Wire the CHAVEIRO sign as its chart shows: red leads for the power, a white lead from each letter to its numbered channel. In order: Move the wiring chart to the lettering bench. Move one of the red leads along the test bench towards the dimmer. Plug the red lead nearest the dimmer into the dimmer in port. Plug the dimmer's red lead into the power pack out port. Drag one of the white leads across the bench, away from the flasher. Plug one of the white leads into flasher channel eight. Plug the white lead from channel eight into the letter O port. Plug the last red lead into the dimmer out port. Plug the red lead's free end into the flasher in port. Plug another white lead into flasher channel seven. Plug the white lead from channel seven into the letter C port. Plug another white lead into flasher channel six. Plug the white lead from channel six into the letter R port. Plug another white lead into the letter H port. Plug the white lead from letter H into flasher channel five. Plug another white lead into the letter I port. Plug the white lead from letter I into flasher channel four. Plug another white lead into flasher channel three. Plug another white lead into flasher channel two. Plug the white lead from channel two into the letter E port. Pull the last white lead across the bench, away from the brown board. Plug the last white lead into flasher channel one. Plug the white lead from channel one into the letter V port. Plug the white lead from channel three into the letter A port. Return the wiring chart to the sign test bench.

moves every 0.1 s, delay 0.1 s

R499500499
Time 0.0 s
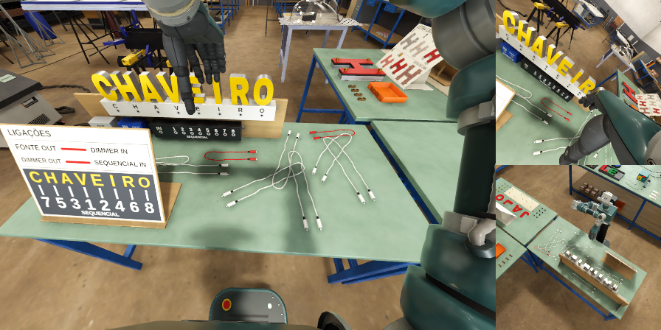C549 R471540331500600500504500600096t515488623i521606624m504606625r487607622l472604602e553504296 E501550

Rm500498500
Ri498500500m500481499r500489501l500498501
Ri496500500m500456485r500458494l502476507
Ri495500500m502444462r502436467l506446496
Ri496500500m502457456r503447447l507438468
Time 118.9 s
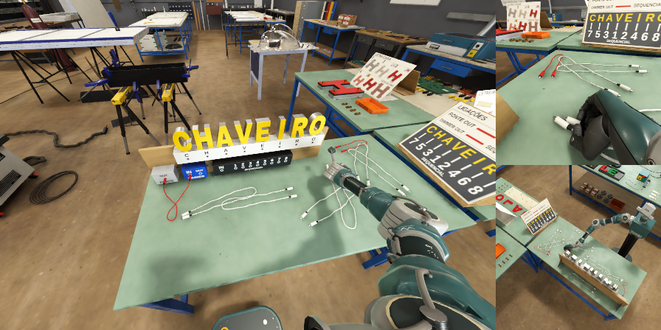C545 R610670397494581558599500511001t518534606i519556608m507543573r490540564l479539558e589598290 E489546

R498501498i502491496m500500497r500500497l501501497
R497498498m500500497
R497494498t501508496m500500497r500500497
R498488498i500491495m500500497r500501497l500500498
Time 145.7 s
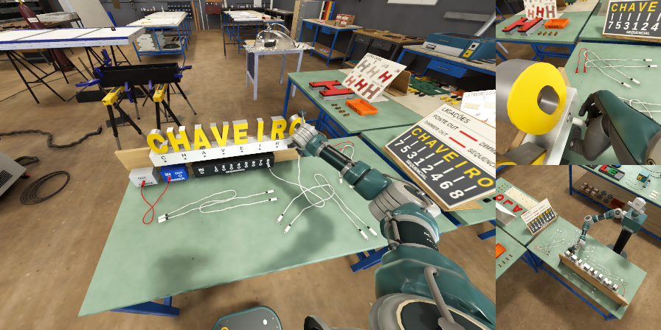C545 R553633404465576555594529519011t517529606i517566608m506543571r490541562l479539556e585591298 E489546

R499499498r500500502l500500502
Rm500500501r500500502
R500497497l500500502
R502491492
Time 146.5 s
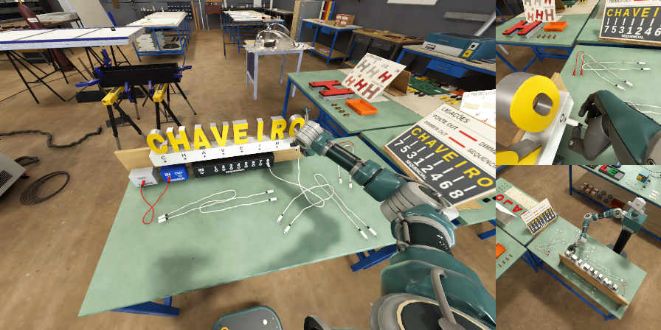C545 R554626398465576555594529519010t517529606i517565608m506543574r490541566l479539559e589588296 E489546

hold
hold
hold
R502508502500502500500
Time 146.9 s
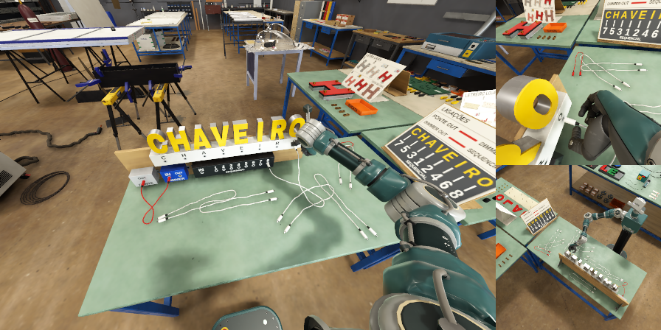C545 R554624397465576555594529519010t517529606i517565608m506543574r490541566l479539559e591587295 E489546

R504516505500503500500
R501519507499503500500
R497515508
R496512507
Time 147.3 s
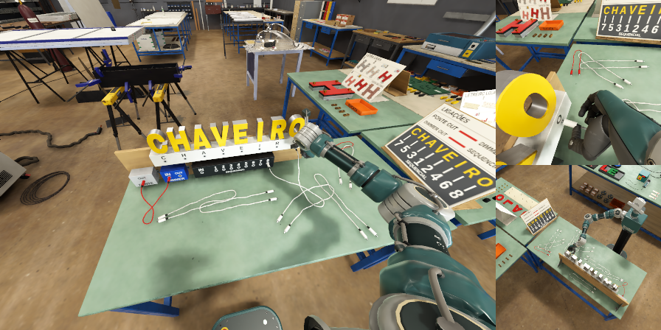C545 R555631399467576555594530515010t517529606i517565608m506543574r490541566l479539559e589589296 E489546

R496509505
R497504502
hold
hold
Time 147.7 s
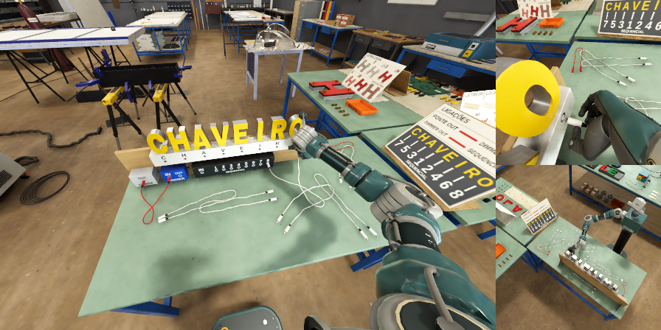C545 R554634402467576555594530515010t517529606i517565608m506543574r490541566l479539559e586591297 E489546

hold
hold
R500499499
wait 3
Rt500505500i501495500
hold
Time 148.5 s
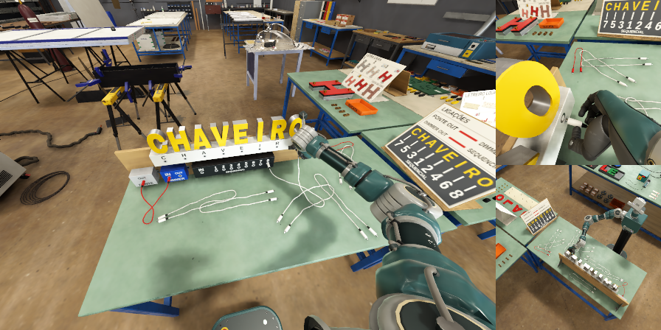C545 R554634402467576556594530515010t517529606i517565608m506543574r490541566l479539559e586591298 E489546

Rt500502500i500495500
Rt500498500i500495500
Ri500495500
Ri500495500
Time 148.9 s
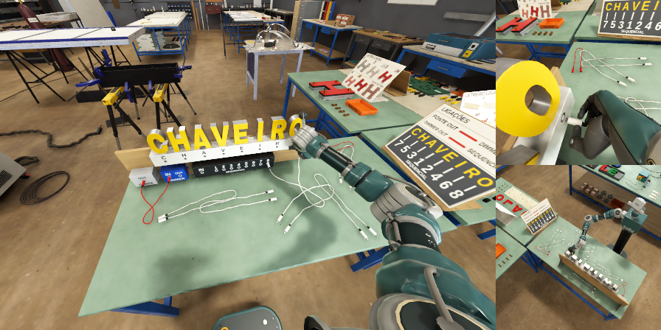C545 R554634402467576556594530515005t517531606i518560608m506543574r490541566l479539559e586591298 E489546

R499499499i501495500
Ri501495500
Rt500502499i500498499
Rt501506498i501497497m500500498r500500499l500500499
